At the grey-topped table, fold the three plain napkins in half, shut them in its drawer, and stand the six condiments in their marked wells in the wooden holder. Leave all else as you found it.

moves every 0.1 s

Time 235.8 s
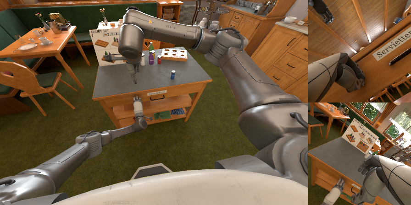C552 R470589363500600500482500598071t511507634i525594635m506595636r489596631e562545345 L465669389480542589509591459000t517460633i525449633m507448634r489444631e422628284

L497500509
L497500508
L497500508
L497501507
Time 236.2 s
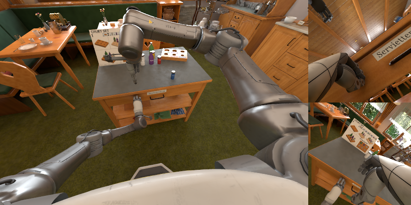C552 R470589363500600500482500598071t511507634i525594635m506595636r489596631e562545345 L464669391480542589509591459000t517460633i525449633m506448634r489444631e423627285

L497501507
hold
L498501505
L498500505
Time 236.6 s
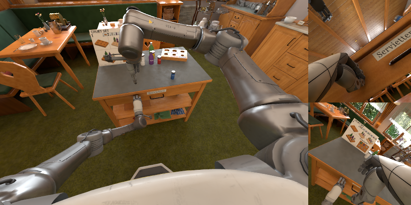C552 R470589363500600500482500598071t511507634i525594635m506595636r489596631e562545345 L464669392480542589509591459000t517460633i525449633m506448634r489444631e423627285

hold
hold
L498501504
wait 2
L498501505
hold
L497501506
L497501507
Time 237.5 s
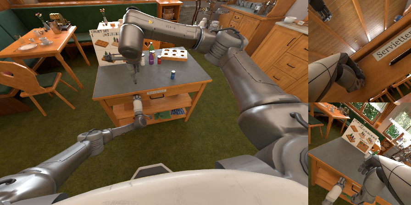C552 R470589363500600500482500598071t511507634i525594635m506595636r489596631e562545345 L464669392480542589509591459000t517460634i525450633m506449634r489444631e424627286

L497501508
hold
Li502492503
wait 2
L498501498t500502500i504487505m500491503r500495502
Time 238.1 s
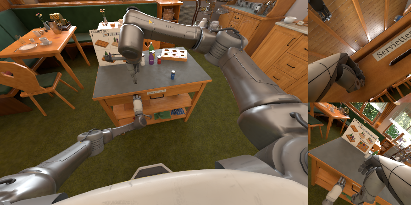C552 R470589363500600500482500598071t511507634i525594635m506595636r489596631e562545346 L464669393480542589509591459000t517461634i524451632m506450633r489444631e424627286

L500500488t496523503i505465507m501475506r500477505
L502497481t492546501i505447504m502448504r500454503
L503494477t493543498i503449500m500449499r500453499
L503492479t496530495i499454493m499461496r500470496e490502493
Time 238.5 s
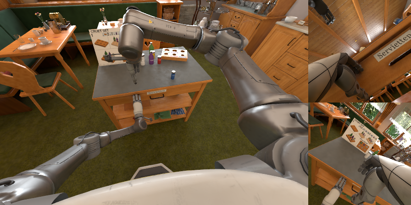C552 R470589362500600500482500598071t511507634i525594635m506595636r489596631e562545344 L465669385480542588510591459078t510500635i529403639m508408639r489401635e420628281

L502491481t498512496i496476492m498473494r500492498e489501495
L499487481500500500500t499504499i497491497m498476495r500493497e484499494
L496484480499501500500m499482495r500494498
L489480479498502499500
